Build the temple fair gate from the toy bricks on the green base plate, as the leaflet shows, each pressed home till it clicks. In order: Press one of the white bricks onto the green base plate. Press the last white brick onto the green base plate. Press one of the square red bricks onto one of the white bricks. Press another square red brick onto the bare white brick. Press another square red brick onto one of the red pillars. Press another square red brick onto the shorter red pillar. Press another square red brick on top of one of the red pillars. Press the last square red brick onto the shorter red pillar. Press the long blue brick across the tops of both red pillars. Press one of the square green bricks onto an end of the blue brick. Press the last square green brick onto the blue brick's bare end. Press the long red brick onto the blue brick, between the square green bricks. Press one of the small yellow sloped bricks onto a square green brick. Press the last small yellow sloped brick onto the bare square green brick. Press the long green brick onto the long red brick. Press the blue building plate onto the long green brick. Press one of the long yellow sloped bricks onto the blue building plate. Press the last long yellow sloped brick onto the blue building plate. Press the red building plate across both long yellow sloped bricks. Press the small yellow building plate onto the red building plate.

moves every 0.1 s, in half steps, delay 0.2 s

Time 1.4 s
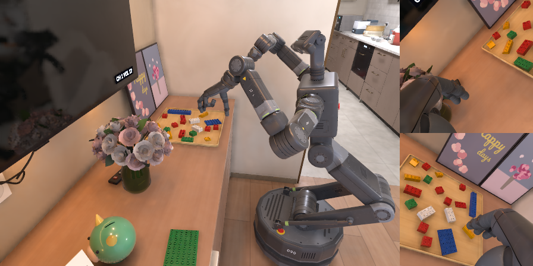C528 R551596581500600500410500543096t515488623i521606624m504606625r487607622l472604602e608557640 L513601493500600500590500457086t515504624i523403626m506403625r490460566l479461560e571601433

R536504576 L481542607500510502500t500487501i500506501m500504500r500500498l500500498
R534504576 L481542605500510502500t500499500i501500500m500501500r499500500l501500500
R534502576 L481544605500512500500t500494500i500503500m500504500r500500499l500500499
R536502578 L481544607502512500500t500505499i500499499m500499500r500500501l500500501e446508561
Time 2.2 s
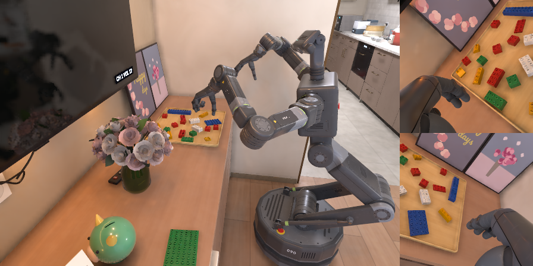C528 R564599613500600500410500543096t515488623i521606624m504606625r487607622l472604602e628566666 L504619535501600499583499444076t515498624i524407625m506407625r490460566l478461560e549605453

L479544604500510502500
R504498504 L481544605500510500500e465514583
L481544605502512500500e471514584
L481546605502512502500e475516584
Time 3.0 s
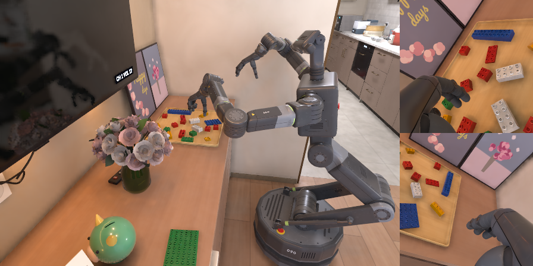C528 R567599620500600500410500543096t515488623i521606624m504606625r487607622l472604602e636569671 L495638577501600499574499433077t515499624i524407626m506407625r490460566l478461560e535612486

L496574522502506500500
L499550506
L500522498
hold
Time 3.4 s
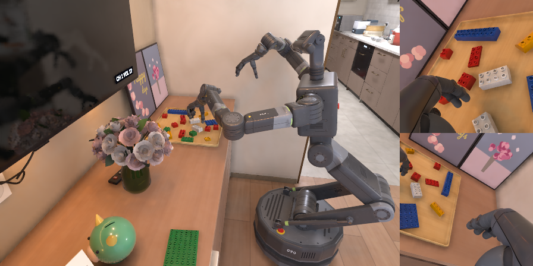C528 R567599620500600500410500543096t515488623i521606624m504606625r487607622l472604602e636569671 L494655586501600500570499428077t515499624i524407626m506407625r490460566l478461560e534619495

hold
hold
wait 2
R502496498 L502494498
hold
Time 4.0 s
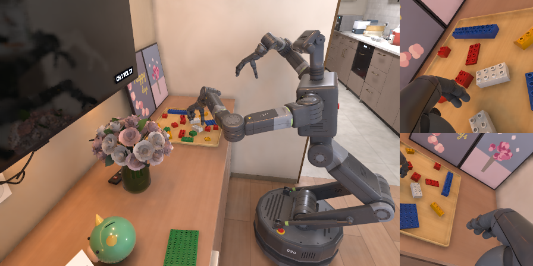C528 R567599620500600500410500543096t515488623i521606624m504606625r487607622l472604602e636569671 L494656586500600500570500428077t515499624i524407626m506407625r490460566l478461560e535621494

hold
hold
L502512498
L502526498
L502536496500502502500
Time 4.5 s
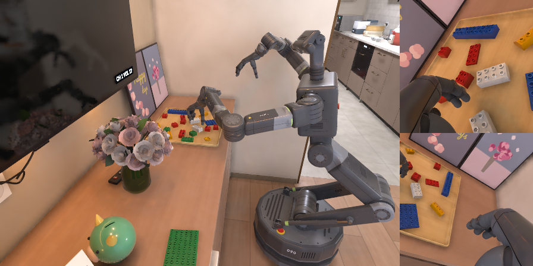C528 R567599620500600500410500543096t515488623i521606624m504606625r487607622l472604602e636569671 L494656586500600500570500428077t515499624i524407626m506407625r490460566l478461560e535621494

L502534496t500496500i500502500m500503500e502510496
L502530498t500494500i500504500m500505500
L502522500t500494500i500504500
L502510500t500495500i500504500m501505500
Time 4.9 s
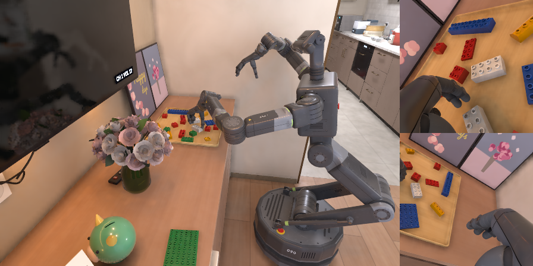C528 R567599620500600500410500543096t515488623i521606624m504606625r487607622l472604602e636569671 L494662586499600500569500428076t515498624i524408626m506408625r490460566l478461560e535624493

Lt500495500i500504500m501505500
Lt500495500i500504500m500505500
L502492498t499500500i500504500m500501500
L502470496i500504500
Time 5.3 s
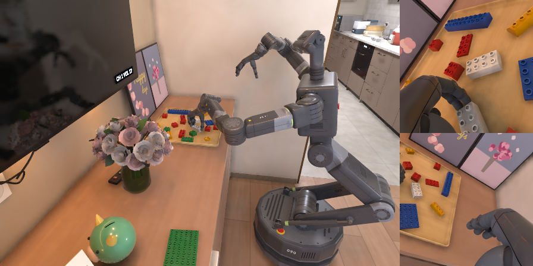C528 R567599620500600500410500543096t515488623i521606624m504606625r487607622l472604602e636569671 L494665586499600500569500428063t515491624i524413626m507414625r490460566l478461560e536625493

L501442488500498500500t500492500i500502500m500504500
L500426462500494500500t502477497i499508499m500510498r500500497l501500498
L501426432500490500500t503464493i499514498m499516496
L502452404500488500500t503463492i499517498m499518496r500500497l501500497
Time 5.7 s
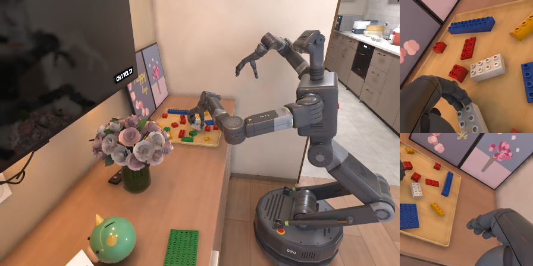C528 R567599620500600500410500543096t515488623i521606624m504606625r487607622l472604602e636569671 L494660585499600500570501428061t514492624i524416626m506415625r490460566l478461560e535622492

R502498498 L505478388500488500500t503463491i499519498m499520495r500500497l501500497
L508498380498488498500r500500497e532490399
L510502378498488498500r500500497l500500498
L514502383500488500500r500500497l500500498
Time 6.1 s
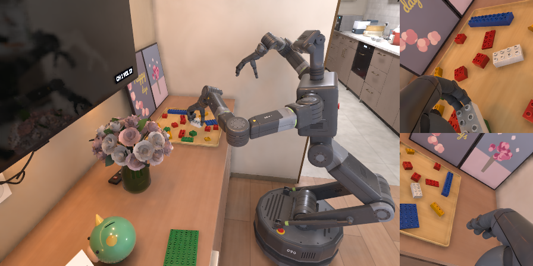C528 R567599620500600500410500543096t515488623i521606624m504606625r487607622l472604602e636569671 L494650568499600500575501434058t515488624i524416625m506416625r490460562l479461556e538619478

L516504383500486500500
L518502383500486498500r500499497l500499498
L518502383498488498500
L520502385498488500500
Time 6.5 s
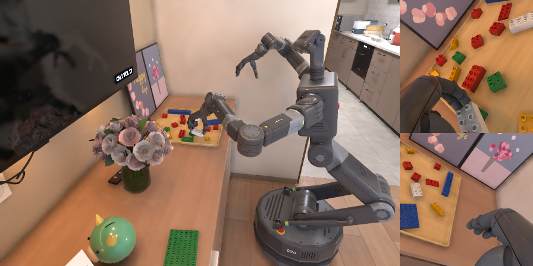C528 R567599620500600500410500543096t515488623i521606624m504606625r487607622l472604602e636569671 L496651543499600500581501441057t515488624i524416625m506416625r490460559l479461554e547616457

L520502383500488500500r499499499l500499499
L520502383500488500500
L520502381500488500500
L520502383500486500500r500498499l500499499
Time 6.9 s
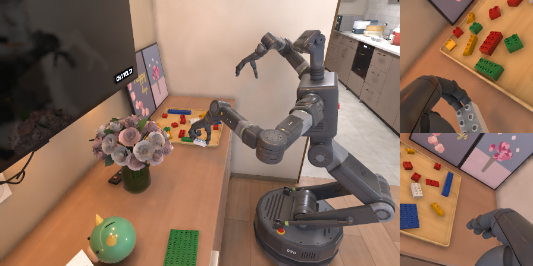C528 R567599620500600500410500543096t515488623i521606624m504606625r487607622l472604602e636569671 L500652519499600500586501448057t515488624i524416625m506416625r490459557l479459552e562611440

L518502385500486498500
L516502385498488498500e578466466
L512502383498488500500e577470472
L510500380500488500500
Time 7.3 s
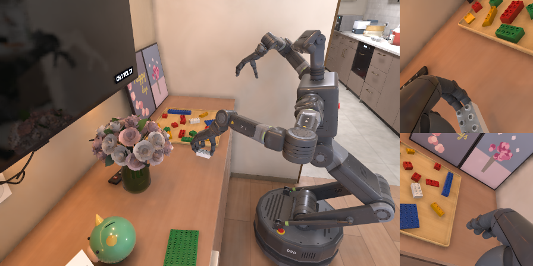C528 R567599620500600500410500543096t515488623i521606624m504606625r487607622l472604602e636569671 L503653495499600500590501456057t515488624i524416625m506416625r490457556l478458551e580602428

L508502382500488500500
L504502382500486500500
L500502383498486500500
L496502383498486500500
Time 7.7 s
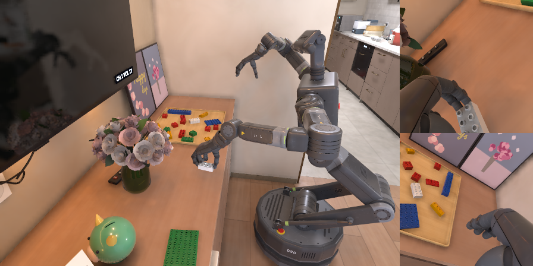C528 R567599620500600500410500543096t515488623i521606624m504606625r487607622l472604602e636569671 L505654471500600500593500464057t515488624i524416625m506416625r490457556l478458551e595596423

L490502382500488500500
L484502384500488500500
L478500385500488502500
L473500389498486502500
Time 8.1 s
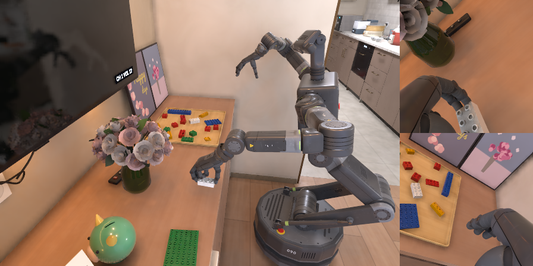C528 R567599620500600500410500543096t515488623i521606624m504606625r487607622l472604602e636569671 L504655447500600500596500473057t515488624i524416625m506416625r490457556l478458551e602593422

L467502388498486500500
L461502391498488500500
L455502395500488500500
L450504400500488502500
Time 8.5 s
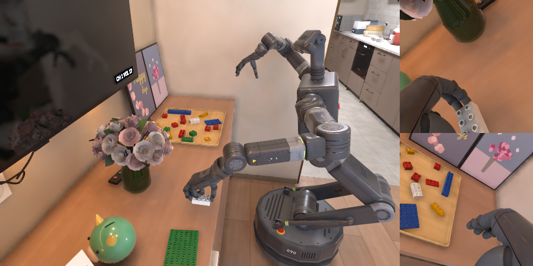C528 R567599620500600500410500543096t515488623i521606624m504606625r487607622l472604602e636569672 L499656423500600500598500482057t515488624i524416625m506416625r490457556l478458551e599596422

L449508406498488502500
L455518427498490502500
L467528448498492500500
L481522474
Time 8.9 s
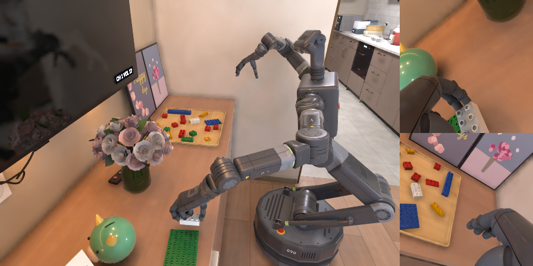C528 R567599620500600500410500543096t515488623i521606624m504606625r487607622l472604602e636569672 L489657402499600500600501490057t515488624i524416625m506416625r490457556l478458551e584602426

hold
L502498500
hold
hold
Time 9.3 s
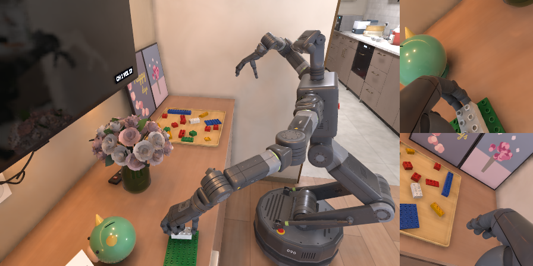C528 R567599620500600500410500543096t515488623i521606624m504606625r487607622l472604602e636569672 L484662395500600500600500493057t515488624i524416625m506416625r490457556l478458551e573607432

hold
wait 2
L502496504
hold
hold
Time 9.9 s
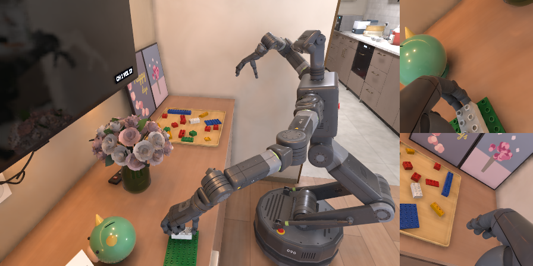C528 R567599620500600500410500543096t515488623i521606624m504606625r487607622l472604602e636569672 L484662395500600500600500494057t515488624i524416625m506416625r490457556l478458551e574607431

hold
L506504501
L510512499498502500500
L508512499
L504506500
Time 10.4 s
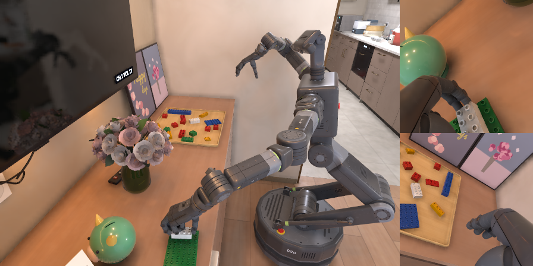C528 R567599620500600500410500543096t515488623i521606624m504606625r487607622l472604602e636569672 L484663395500600500600500494057t515488624i524416625m506416625r490457556l478458551e574607431

L504500504t502463491i498519498m500520496
L503500506
L500498502
L498498500
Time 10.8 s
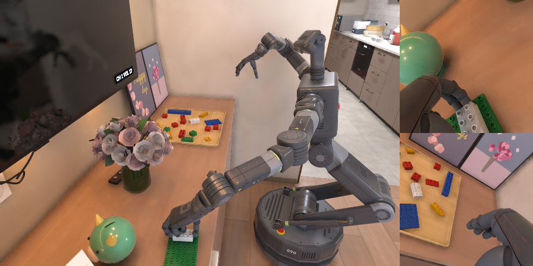C528 R567599620500600500410500543096t515488623i521606624m504606625r487607622l472604602e636569672 L485665395500600499600500493057t515488624i523416625m506416625r490457556l478458551e574607431

L500498498
L502498496
L506500499
L506500503
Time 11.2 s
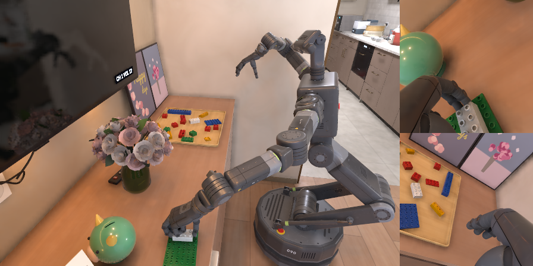C528 R567599620500600500410500543096t515488623i521606624m504606625r487607622l472604602e636569672 L484665395500600499600500493057t515488624i523416625m506416625r490457556l478458551e574607431

hold
L502504502
L502512502
L502518502
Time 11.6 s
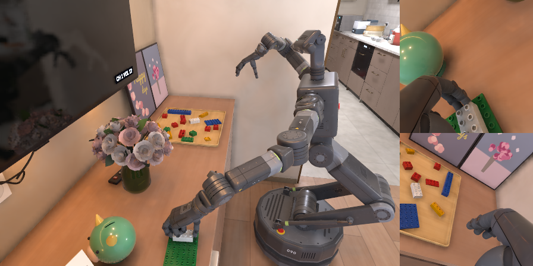C528 R567599620500600500410500543096t515488623i521606624m504606625r487607622l472604602e636569672 L485665395500600499600500493057t514488624i523416625m506416625r490457556l478458551e574607431

L502526502
L500532502
L500532502
hold
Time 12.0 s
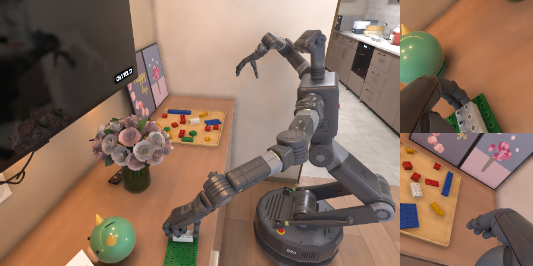C528 R568599620500600500410500543096t515488623i521606624m504606625r487607622l472604602e636569671 L485665395499600499600501493057t514488624i523416625m506416625r490457556l478458551e574607431

hold
hold
L502512502
L502498502
L502486502
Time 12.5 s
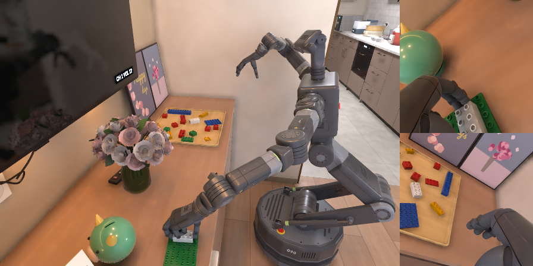C528 R568599620500600500410500543096t515488623i521606624m504606625r487607622l472604602e636569671 L485666395498600499600502493057t514488624i523416625m506416625r490457556l478458551e573608432

L503474508500502498500
L507470527500504500500
L513472550500506500500
L517484570500508500500
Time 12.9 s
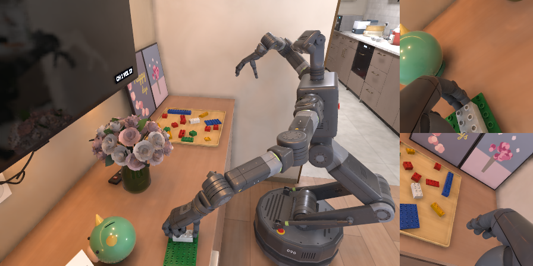C528 R567599619500600500410500543096t515488623i521606624m504606625r487607622l472604602e636569671 L485664395500600499600500492057t514488624i523416625m506416625r490457556l478458551e575607431

L517492584500508500500e548484479
L517496592500510500500
L516496596500510500500
L518496596500510500500
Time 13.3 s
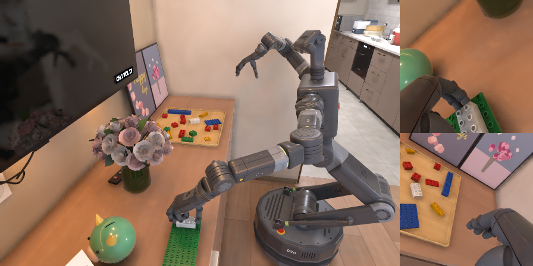C528 R567599620500600500410500543096t515488623i521606624m504606625r487607622l472604602e636569672 L487661408500600498599500488057t514488624i523416625m506416625r490457556l478458551e584602426

L520498597500510500500
L518496596502510500500
L518496596502510500500
L518496598500510500500
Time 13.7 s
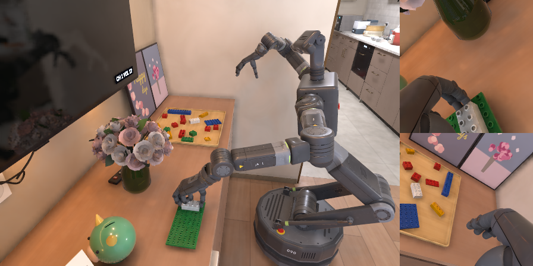C528 R567599620500600500410500543096t515488623i521606624m504606625r487607622l472604602e636569672 L491661427500600498598500481057t514488624i523416625m506416625r490457556l478458551e591599424

L520498597500510500500
L520498599500510500500e498506500
L518498596500510500500
L516496598502512500500
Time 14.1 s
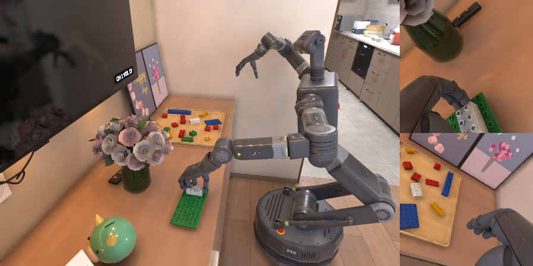C528 R567599620500600500410500543096t515488623i521606624m504606625r487607622l472604602e636569672 L494661447500600498597500474057t514488624i523416625m506416625r490457556l478458551e592598424

L518498596502512500500
L518496598500510500500
L520496597500510500500
L520498597500510500500
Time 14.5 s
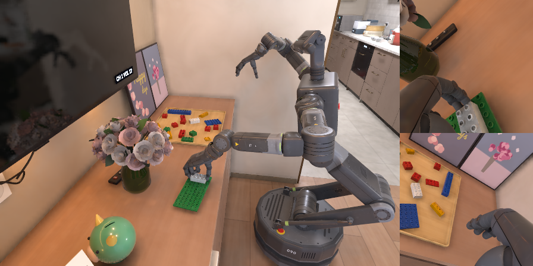C528 R567599620500600500410500543096t515488623i521606624m504606625r487607622l472604602e636569671 L497661466499600499594500467057t514488624i523416625m506416625r490457556l478458551e590599424

L518498596500510500500
L518496596500510500500
L518496596500510500500
L518498596500510500500
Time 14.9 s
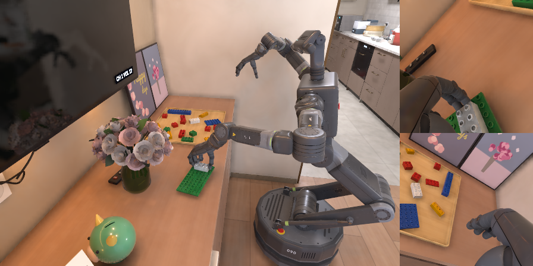C528 R567599620500600500410500543096t515488623i521606624m504606625r487607622l472604602e636569671 L501661486499600499592500460057t514488624i523416625m506416625r490457556l478458551e583602427

L518498596500510500500
L519496590500510500500
L518498580500510500500
L513506566500508500500
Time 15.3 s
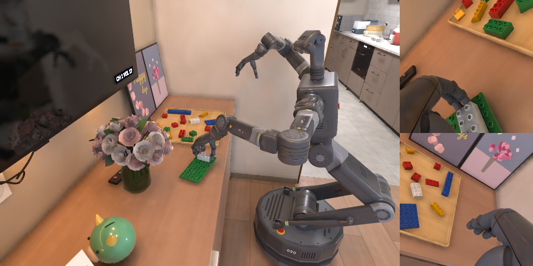C528 R567599620500600500410500543096t515488623i521606624m504606625r487607622l472604602e636569671 L504661505500600499589500454057t514488624i523416625m506416625r490457556l478458551e573607432

L511516547500506502500
L507522525
L505520511
L502512502
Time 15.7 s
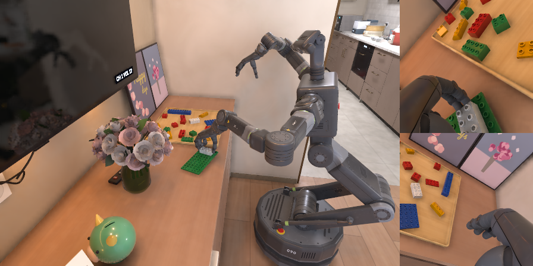C528 R567599620500600500410500543096t515488623i521606624m504606625r487607622l472604602e636569671 L507663519499600499586500449057t514488624i523416625m506416625r490457556l478458551e565612437

hold
hold
hold
L502500500t501480497i500509499m500510498
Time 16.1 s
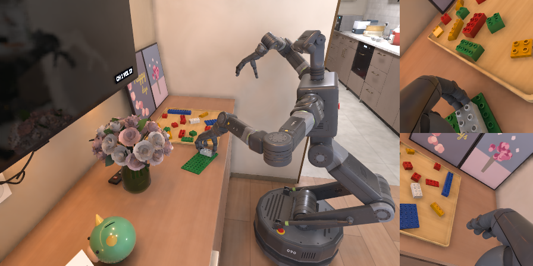C528 R567599620500600500410500543096t515488623i521606624m504606625r487607622l472604602e636569671 L507666520498600499586501449057t514489624i523416625m506416625r490457556l478458551e565613438

L502498500t500499500i500500501m500501500
L502496502t500501500i500499500m500499500
L502490502t500501500i500499500m500499500
L502468500t500501500i500498500m500498500e498484500
L504442496500498500500t500502500i500497500m500497500e500482500
L509416489500496500500t500509500i500492500m500492500r500501504l501502502e509480491
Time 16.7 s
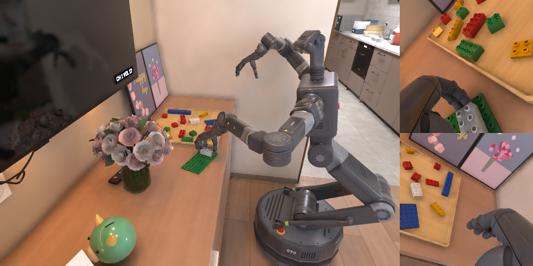C528 R567599620500600500410500543096t515488623i521606624m504606625r487607622l472604602e636569671 L507665520499600499586500449062t514491624i523414625m506415625r490457556l478458551e564613438

L518406478500494498500i500492500m500492500l500501503
L531404457t501506500i500495500m500496500r500503504l501502506
L542416440500494500500t501501500i501500500r500501505l500501504
L552428427500494500500m500501500r500501505
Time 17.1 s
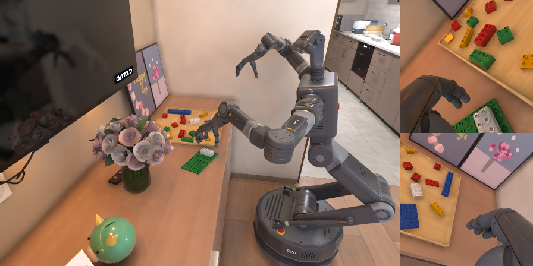C528 R567599620500600500410500543096t515488623i521606624m504606625r487607622l472604602e636569671 L508651518499600499587500451077t514499624i523407626m506407625r490458559l478459553e566609436

L554434423502494498500r500500504l500500502
L555438419502496498500i500501500
L552440423500496498500
L547450434500496500500r500500501l501500501
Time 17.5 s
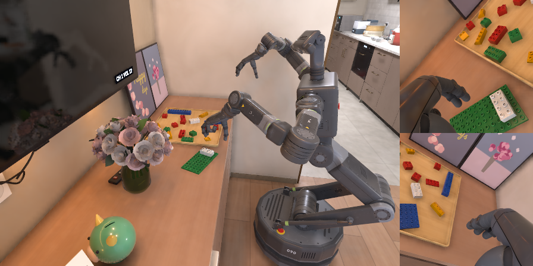C528 R567599620500600500410500543096t515488623i521606624m504606625r487607622l472604602e636569671 L518636504499600500589501455078t515500624i524407626m506407625r490460565l478460557e581603428

L535462451500496500500
L521478474e529504493
L507490493l500500501
hold
